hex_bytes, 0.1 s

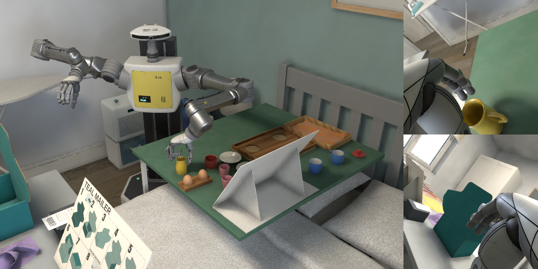R -616 716 1677, -6 81 -58, -10 -58 -81, 69, tips 12 8 134, 25 94 136, 7 93 135, -11 94 131. L -101 907 1490, 0 100 0, 93 0 -36, 67, tips 12 -10 134, 25 -93 135, 7 -92 135, -11 -43 71. Base. Camera 978, -1 47 88, 100 1 0

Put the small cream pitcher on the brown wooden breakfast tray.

80080080080080080054F8008008008008008008008008008008008008028028208008008005AC800800800800800800800800800800800800800800800
